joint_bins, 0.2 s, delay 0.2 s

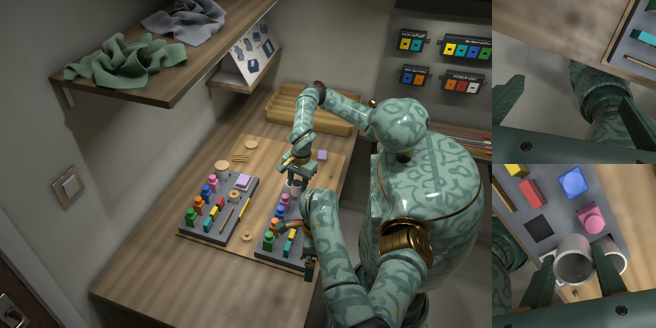R joints 115 24 -87 117 -113 112 -10, 397 -55 170, 0 -1 -100, 92 -39 0, 41. L joints 145 70 -101 139 164 -121 112, 318 266 230, 0 0 -100, 0 -100 0, 110. Torso joints 238. Base. Camera 328 828 1058, 20 -72 -67, -97 -25 -3

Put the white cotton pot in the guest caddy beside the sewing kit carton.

115 119 118 134 115 119 146 86 128 128 128 128 128 128 128 255 128 128 128 128
